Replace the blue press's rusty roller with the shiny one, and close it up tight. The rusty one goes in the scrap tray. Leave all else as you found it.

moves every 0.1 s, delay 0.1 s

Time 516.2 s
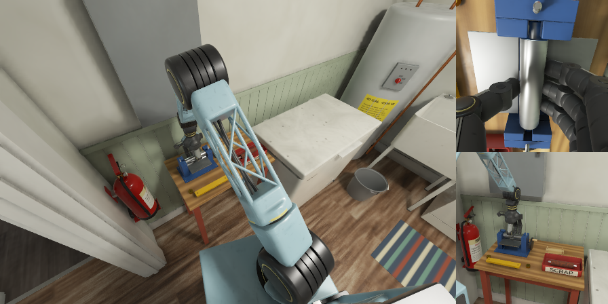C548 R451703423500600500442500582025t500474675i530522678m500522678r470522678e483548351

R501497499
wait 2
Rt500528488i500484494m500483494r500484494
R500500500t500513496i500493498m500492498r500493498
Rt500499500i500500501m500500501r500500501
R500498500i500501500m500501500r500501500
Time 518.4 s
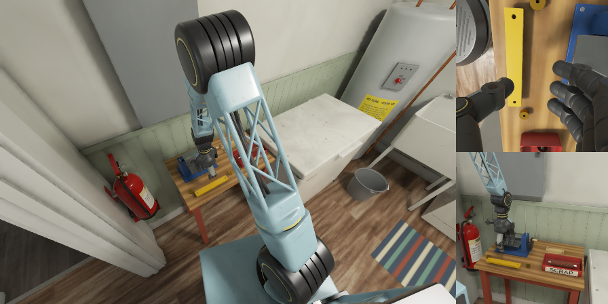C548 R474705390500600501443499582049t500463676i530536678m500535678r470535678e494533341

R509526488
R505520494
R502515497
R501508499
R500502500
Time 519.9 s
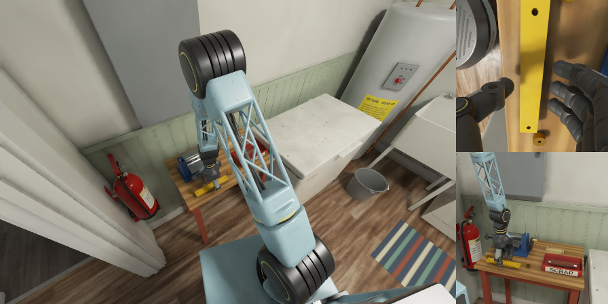C548 R478720386500600500444500583049t500463676i530536678m500535678r470535678e492541349

R500504500
R500505500
R500505500
R500505499
R501505499
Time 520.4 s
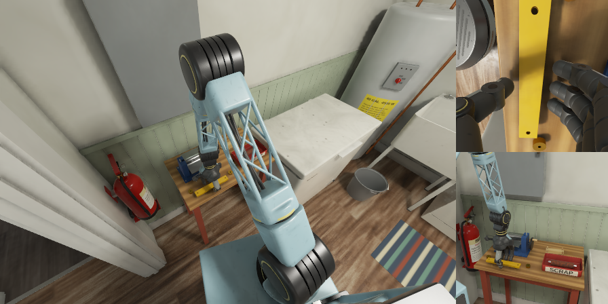C548 R478723386500600500444500583049t500463676i530536678m500535678r470535678e491543351

hold
hold
hold
Rt500503500i500497500m500497500r500496500
Rt500504500i500495500m500495500r500495500
Rt500504500r500495500
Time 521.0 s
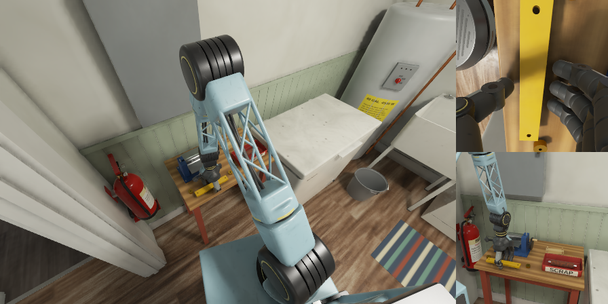C548 R478723386500600500444500583047t500464676i530534678m500534678r470534678e491544352

Rt500504500i500496500m500495500r500495500
Rt500504500i500496500m500495500r500495500
Rt500504500i500496500m500495500r500495500
Rt500504500i500496500m500495500r500495500
Rt500504500i500496500m500495500r500495500
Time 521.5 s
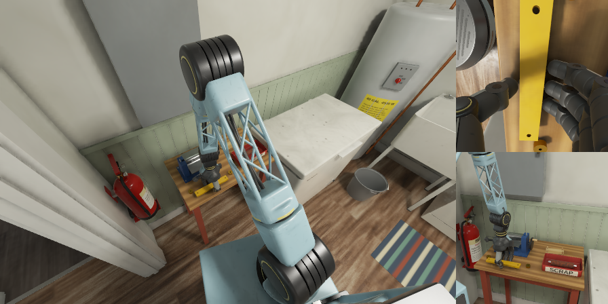C548 R478723386500600500444500583033t500470675i530528678m500526678r470526678e491544352

Rt500504500i500496500m500495500r500495500
R500500500t500499500i500496500m500499500r500500499
Ri500496500m500501500
Rt500501500i500501500m500499500r500498500
R500500500t500512497i500496499m500493498r500493499
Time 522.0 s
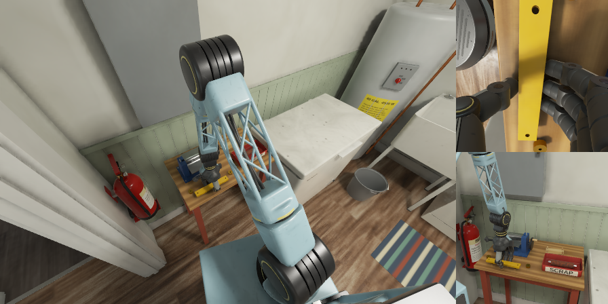C548 R478723386500600500444500583031t500470676i530523678m500524678r470524678e491544352

Rt500523492i500491497m500488496r500487497
Rt500529488i500486495m500484495r500484495
Ri500486495
Ri500485495m500484495
Rr500484494
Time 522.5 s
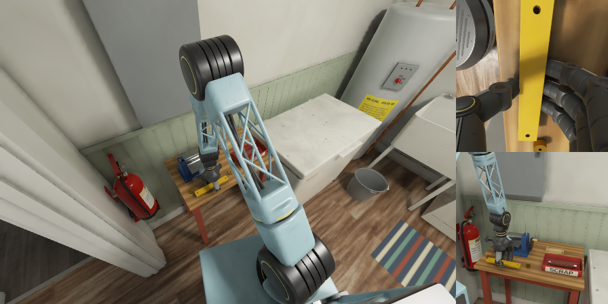C548 R478723386500600501444500583026t500473675i530523678m500522678r470522678e491544352

hold
hold
R500493500
R500485500
R498475502
R496466505
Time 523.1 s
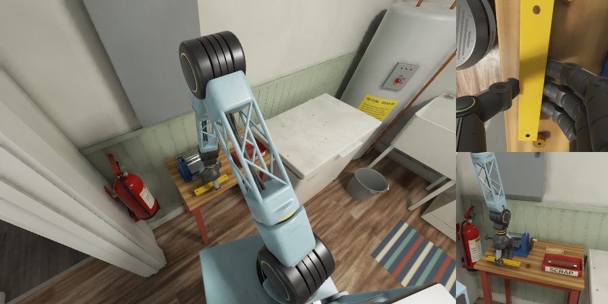C548 R477718386500600501444499583026t500473675i530523678m500522678r470522678e493540348

R493458509e504477472
R490455513e503478472
R486457519e503483478
R483461525e501490485
R479469531
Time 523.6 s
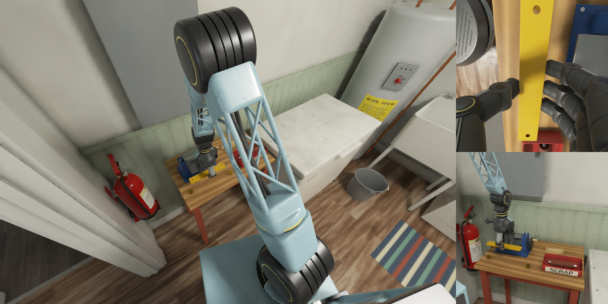C548 R471695395500600501444499583026t500473675i530523678m500522678r470522678e495529335

R475477535
R474483539
R474486539
R475487536500499500500
R478490532
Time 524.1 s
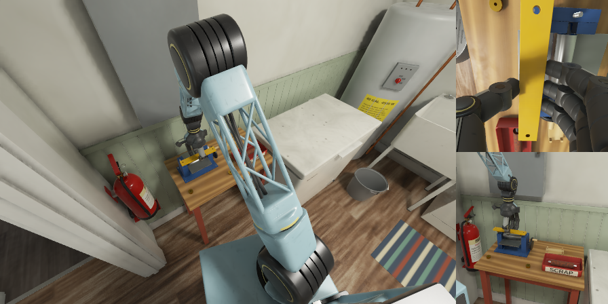C548 R457686415501600500443500582026t500473675i530523678m500522678r470522678e490535340

R484497524
R489503516
R495509508
R498511503
R500508500
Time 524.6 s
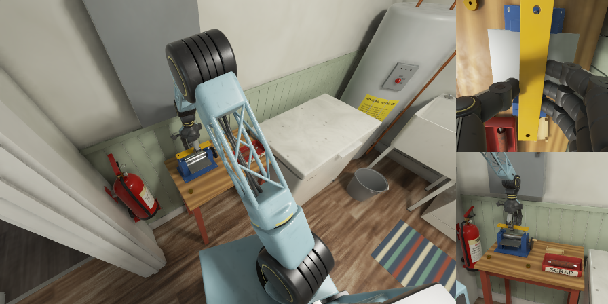C548 R451689423500600500443500582026t500473675i530523678m500522678r470522678e487541345

hold
hold
R501499500
R501501500
R501504500500499500500
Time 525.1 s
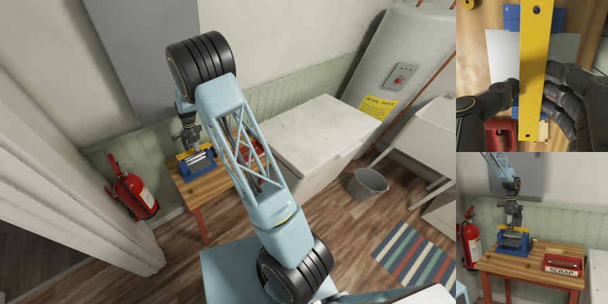C548 R452690423500600500443500582026t500473675i530523678m500522678r470522678e487541345

R500505500
R500504500
R500503500
R500504500
R500504500
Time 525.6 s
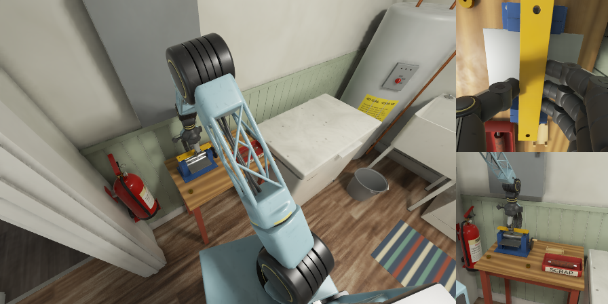C548 R451692423500600500442500582026t500473675i530523678m500522678r470522678e486543347

R500504500
R501504499
R501504500
R500504500
R500504500
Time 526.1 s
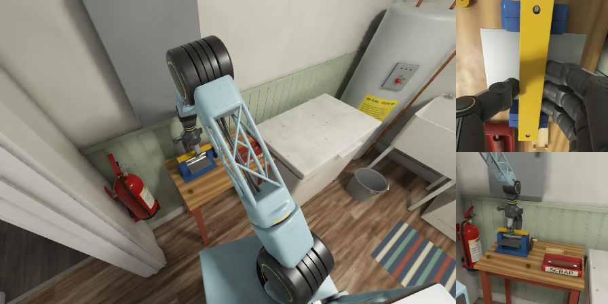C548 R452695423500600500442500582026t500473675i530523678m500522678r470522678e486544348

R500504500
R500504500
R500504500t500526489m500484494r500483493
R500504500
R500499500
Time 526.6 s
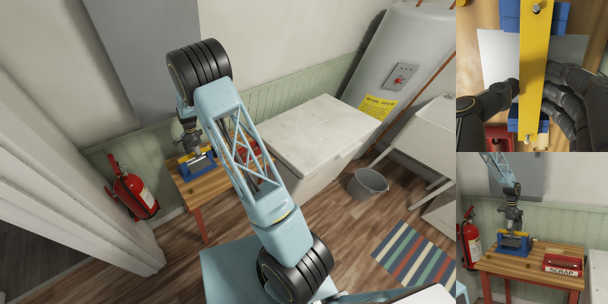C548 R451697423500600500442500582026t500473675i530523678m500522678r470522678e485545349

hold
hold
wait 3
R501500499t500520493i500489497m500488496r500487496
Rt500507498i500496499m500496499r500496499
Rt500499500i500501500m500501500r500501500
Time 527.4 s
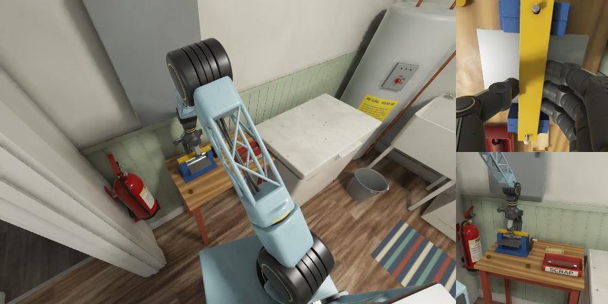C548 R452697423500600500442500582026t500473675i530523678m500522678r470522678e485545349

R500498500
R500493500i500501500m500501500r500501500
R500487500t500500499i500501500
R500479500t500498500i500503500m500503500r500503500
R500474500t500493500i500508500m500509500r500509500
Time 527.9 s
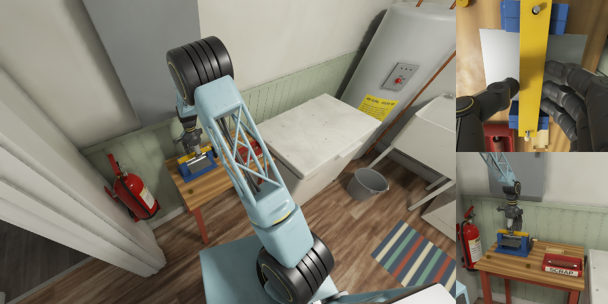C548 R452692423500600500442500582031t500471675i530525678m500524678r470524678e487542346

R500478499t500491500i500510500m500511500r500511500
R500484500
R501492500t500497500
Rr500502500
hold
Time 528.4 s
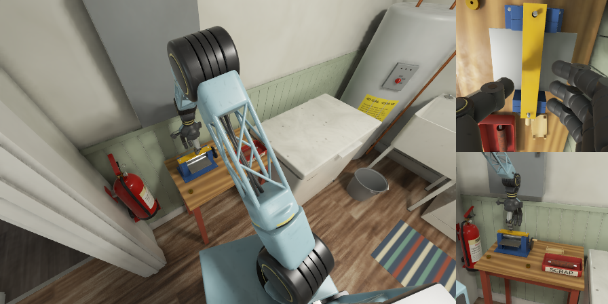C548 R452684423500600500442500582049t500463675i530535678m500535678r470535678e489538344

hold
Rt500497502i500505501m500503501r500505501
Rt500484505i500521503m500516503r500521503
Rt500464505i500552500m500535504r500551500
Rt500452500i500568489m500545500r500574484
Rt500463497i500558482m500539496r500565476
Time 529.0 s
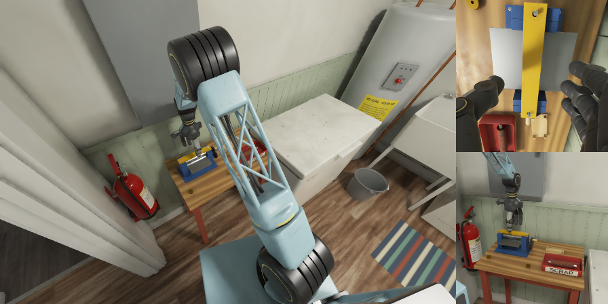C548 R452685423500600500442500582112t500432681i530584680m500568683r470585679e489539344

Ri500533483r500533484
Rt500488496i500516489r500514490
Ri500512491r500507494
Ri500508494
R500496499t500501499i500505496m500497500
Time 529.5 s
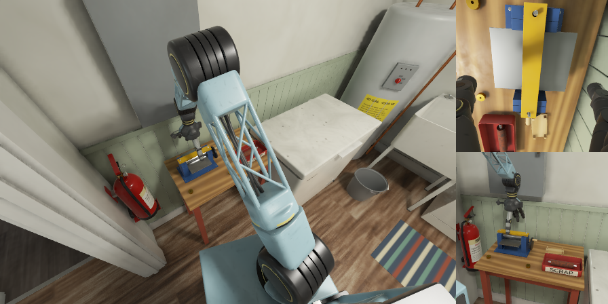C548 R452684423500600500442500582152t500408676i530623659m500590678r470623658e489539344

R500490498t500506500m500493500
R500487495500494500500t500509500m500490500
R499490490500483500500t500510500m500490500
R499496485500471500500t500509499m500490499
R499500483500460500500t500508499m500490499
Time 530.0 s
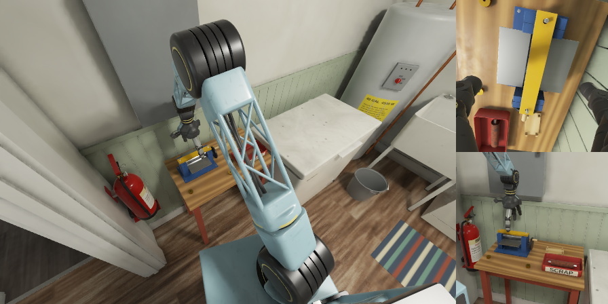C548 R451680419500600500424500565132t500420677i530625657m500576678r470624657e493534341

R499504481500454500500t500507500m500490500
R498506480500452500500t500506500m500490500
R498507477500452500500t500507499m500489500
R498507477499452500500t500507499m500488500
R498507477499452500500t500508499m500488500
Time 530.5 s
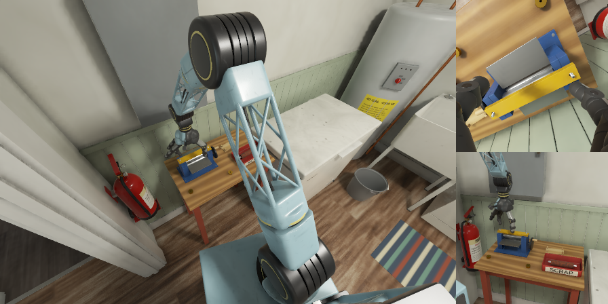C548 R450683407500600500402500479106t500431676i530625657m500560678r470624657e502531343

R498508478500452500500t500508500m500489500e511498503
R498507477500452500500t500509500m500489500
R498507477500452500500t500509500m500489500
R498507478500452500500t500510500m500488500
R498508478500452500500t500510500m500488500
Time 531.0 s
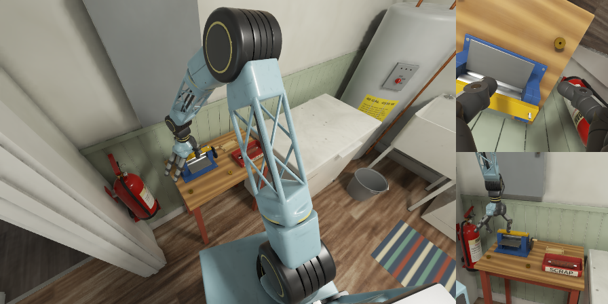C548 R449687394500600501458500409077t500442676i530625657m500543678r470624657e508531345

R498508480499452499500t500509500m500489500
R499508483499452499500t500510500m500495500
R499509485499452500500t500511500m500496500
R499510486500452500500t500512500
R499513486500458500500t500512500
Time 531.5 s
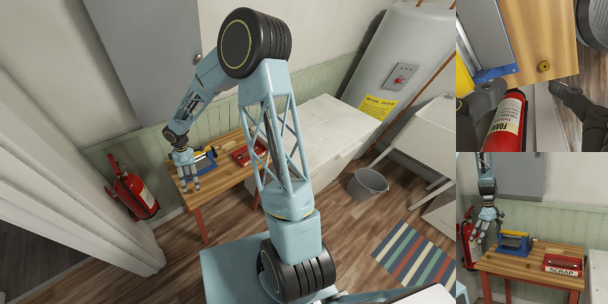C548 R448692385500600501548500412052t500457676i530625657m500532678r470624657e515533352

R499519484499468500500t500502500m500495499r500500501
R498527484499480500500t500510498i500497503m500482495r500496504e490512510
R498534486500492500500t500502500i500500499m500501500r500500501e480515509
R498538491t500502500i500500499m500502501e477518511
R500539496t500501501i500502498m500510503r500502498e477520512
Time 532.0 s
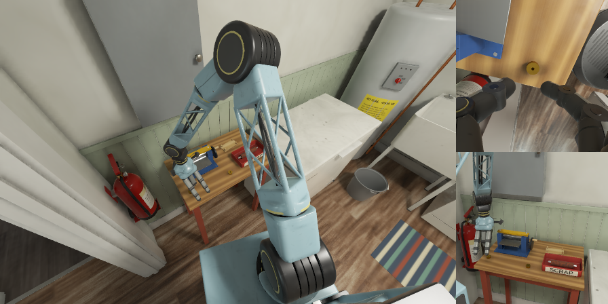C548 R447710377501600500574500433040t500464675i530623657m500528677r470624658e509541358

R501533499e481518510
R500523500e486513507
R500513500m500501500r500503497
hold
hold
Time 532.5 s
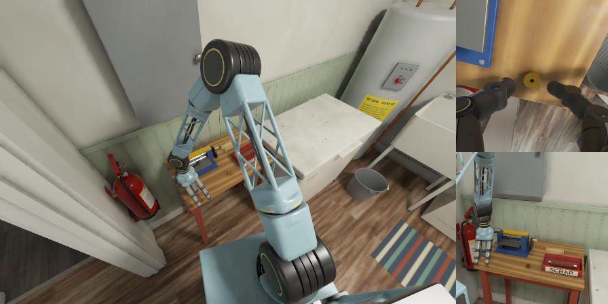C548 R447719377500600500574500433042t500466676i530625657m500531678r470622659e502548362

hold
R500501500
R500503499
R500504499
R500505499
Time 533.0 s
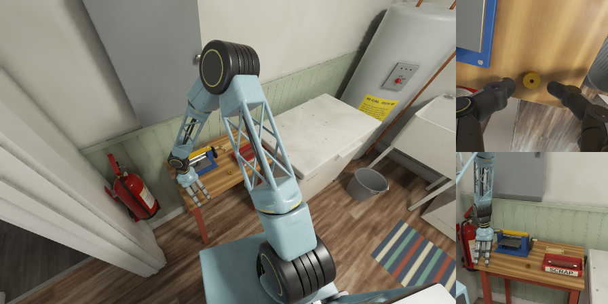C548 R447720377500600500574500432042t500466676i530625657m500531678r470622659e501549362

R500505500
R500505500
R500505500
R500505500
R500505500
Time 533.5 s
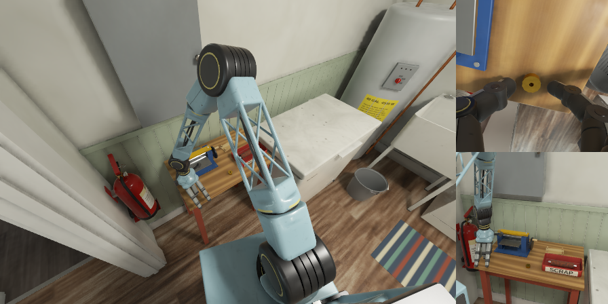C548 R447723377500600500574500433042t500466676i530625657m500531678r470622659e499551363

R501505500
R501504500
hold
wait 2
Rt500504500m500496500r500502498
Rt500505500m500495500
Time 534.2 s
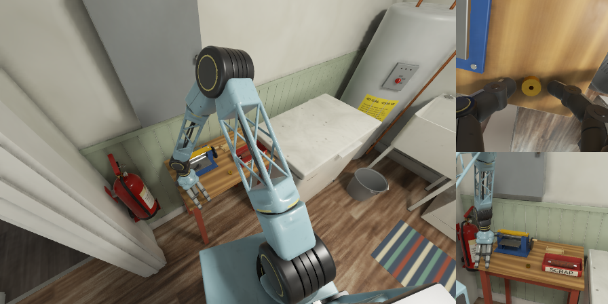C548 R447724377500600500574500432041t500467676i530625657m500531678r470622659e498552363

Rt500505500m500495500
Rt500505500m500495500
Rt500505500m500495500
Rt500505500m500495500
Rt500505500m500495500
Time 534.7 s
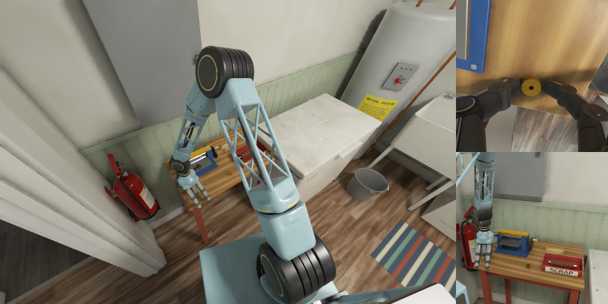C548 R447724377500600500574500432027t500473676i530625657m500524678r470621660e498552363

Rt500501500m500494500
Rt500503499i500499501m500495498
Rt500508497i500494505m500488495r500499500
Rt500513495i500493506m500482492r500496504
Ri500492506m500482493r500493505
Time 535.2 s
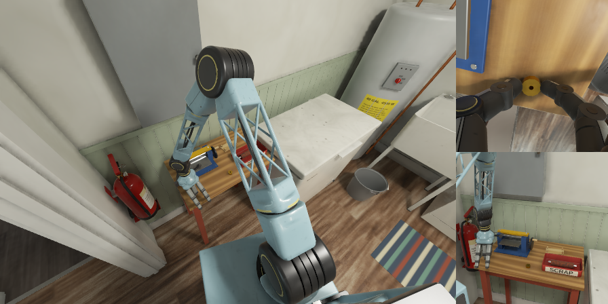C548 R447724377500600500574500432022t500475676i530622659m500521678r470619662e498552363

Rt500513496i500492506m500482493r500493505
Ri500492506r500492506
Ri500492505r500492505
Ri500492505r500493504
Ri500492505r500497502
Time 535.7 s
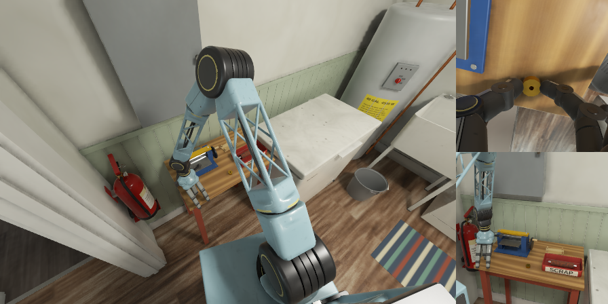C548 R447724377500600500574500432021t500476676i530608669m500521678r470606671e498552363

R500496500i500492505r500495503
R500489499i500492505
R500478500i500492504r500497501
R500466501r500498501
R500456504500498500500r500498501
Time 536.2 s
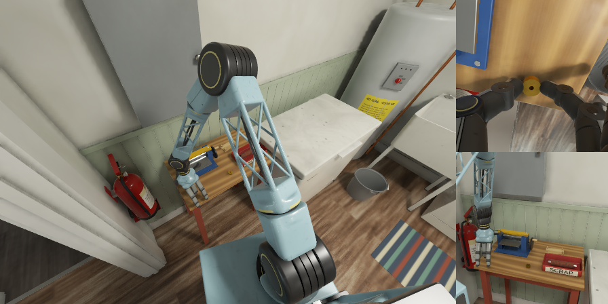C548 R447715377500600500574500432021t500476676i530597675m500521678r470601674e504546360

R501450509500495500500i500498501r500496502
R500450517499491500500
R498454526499488500500
R492462534499489500500e527500508
R483471539499493500500e520514519
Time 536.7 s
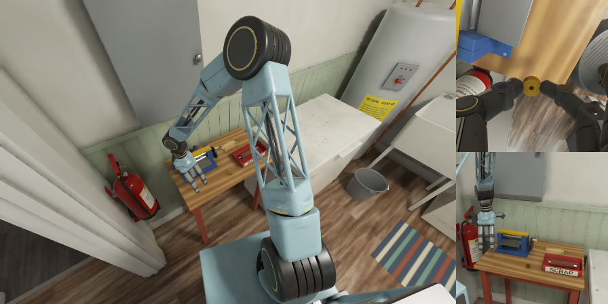C548 R446692386500600501583500444021t500476676i530595676m500521678r470598675e521537358

R476480541500495500500e514525528
R474486541500497500500e505527527
R476491536500498500500
R481498526500498501500e494520515
R489506516e500520516
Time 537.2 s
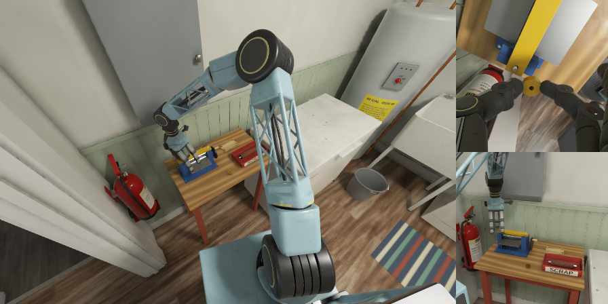C548 R433683407500600499587499451021t500476676i530595676m500521678r470598675e523550370

R496513508e502517514
R499512502501500500500e500510508
hold
hold
hold
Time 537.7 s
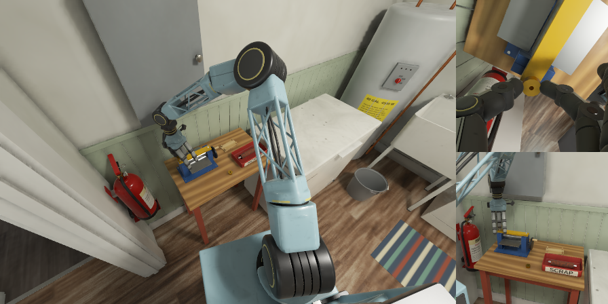C548 R432687409500600500587500451021t500476676i530595676m500521678r470598675e523555374

R500500500
R500501500
R500502501
R499504501
R499504500
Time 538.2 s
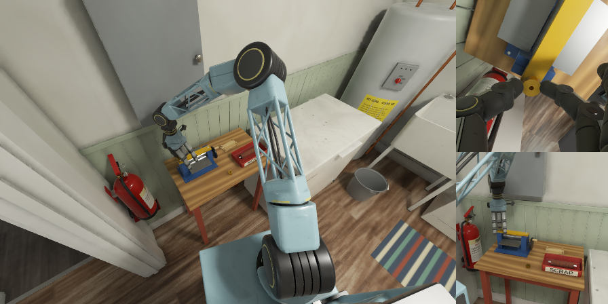C548 R432688409500600500587500451021t500476676i530595676m500521678r470598675e522556374

R500504500
R501504500
R500500500
hold
R500497500
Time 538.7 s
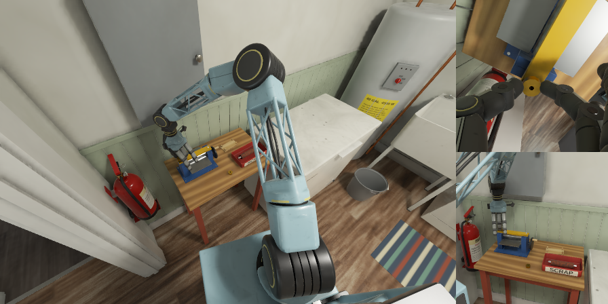C548 R432689409500600500587500451021t500476676i530595676m500521678r470598675e522556375

hold
hold
hold
hold
R500500499
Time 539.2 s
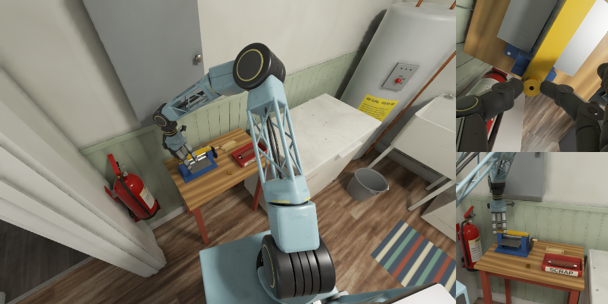C548 R432689409500600500587500451021t500476676i530595676m500521678r470598675e522556375

hold
R500500499
R501500500
hold
R499500501
R499500500
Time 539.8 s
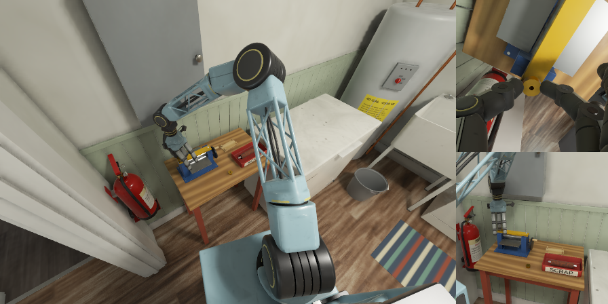C548 R432689409500600500587500451021t500476676i530595676m500521678r470598675e522556375

hold
R501501500
R501503500
R500503500
R500503500
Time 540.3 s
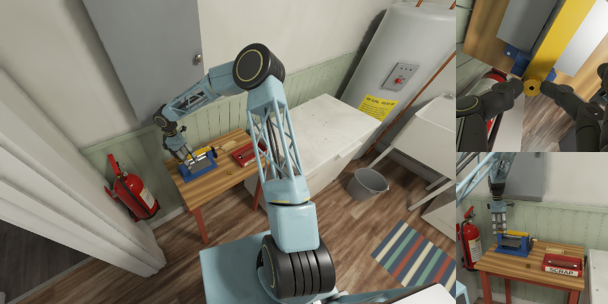C548 R432690409500600500587500451021t500476676i530595676m500521678r470598675e522556375

R500502500
R500500500
hold
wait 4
R500500500500519500500
R500500500500539501500
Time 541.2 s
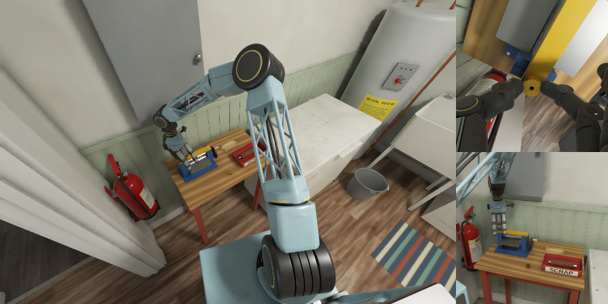C548 R432690409500600500581500441021t500476676i530595676m500521678r470598675e521556374

R500500500501546500500
R500500500501547500500
R500500500500546500500
R500499500500546500500t500511496m500483494r500498500
R500500500500546500500
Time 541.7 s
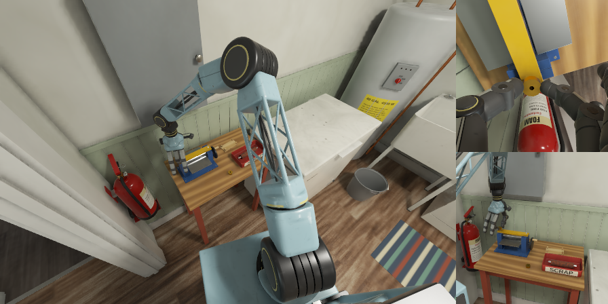C548 R432691409500600500506500400021t500476676i530595676m500521678r470597676e512549367

R500499500501547500500
R500500500501548500500r500499501
R500500500500548500500
R500499500500548500500
R500500500500548500500
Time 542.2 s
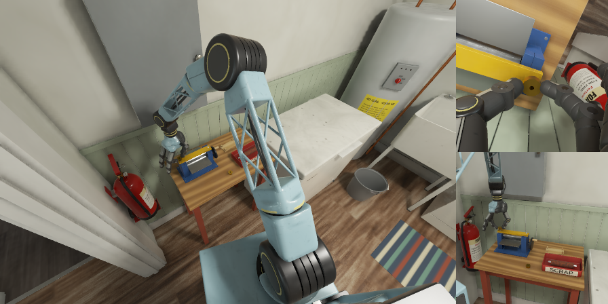C548 R432691409500600500424500434021t500476676i530595676m500521678r470595676e503544359

R500500500501548500500
R500499500501549500500
R500499500500549500500
R500500500500550500500
R500499500500551500500
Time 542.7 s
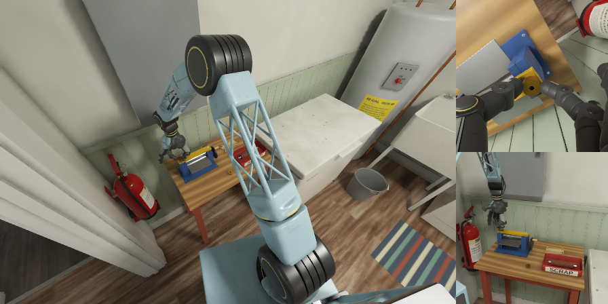C548 R432691409500600500403500523021t500476676i530595676m500521678r470595677e493542350

R500499500500550500500
R500500501500550500500
R500499500500551500500
R500499500500551500500
R500500500500550500500
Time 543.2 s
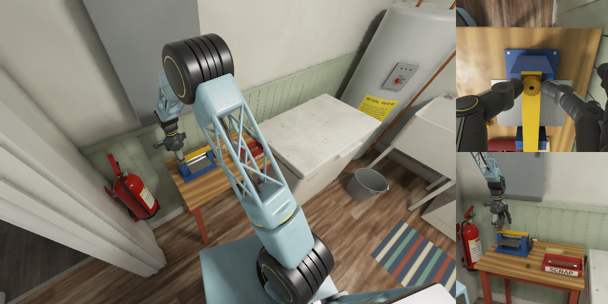C548 R432691410500600500464500593021t500476676i530595676m500521678r470595677e484541343

R500500500500550499500
R500499500500550499500
R500499500500549500500
R500500500500549500500
R500500500500548500500
